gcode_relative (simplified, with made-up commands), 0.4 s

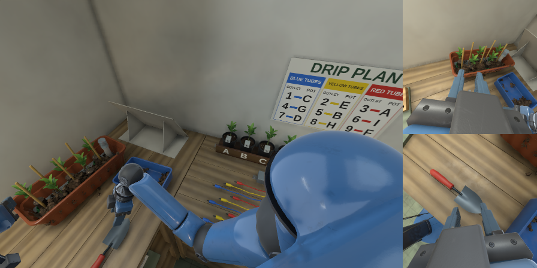R 503 31 132, 9 47 -88, 98 -20 -1, 46. L 554 220 375, 85 1 -53, 0 -100 -1, 26. Base. Camera 95 -52 804, 57 -46 -68, -62 -78 0

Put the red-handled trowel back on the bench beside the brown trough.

T1 G91 G1 X-11.4 Y27.8 Z-13.0 A1.7 B-0.7 C16.4 S45.8
